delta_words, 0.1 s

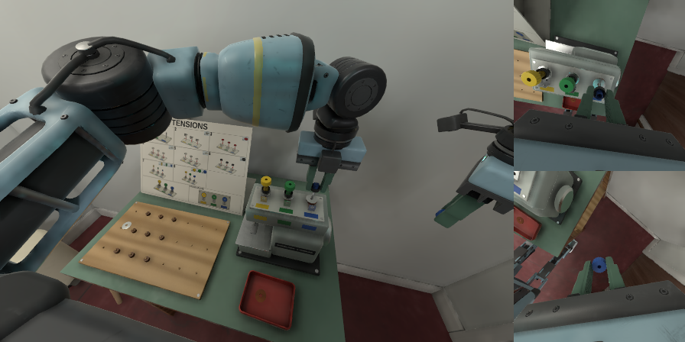R 334 253 173, 0 100 1, 82 0 58, 25. L 135 282 271, 0 100 1, 97 0 -23, 21. Base. Head 13 41. Camera 504, 0 66 75, 100 0 0

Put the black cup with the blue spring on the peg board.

R right 0 close 6 L left 11 up 16 near 1 close 3 B500500500 E499500
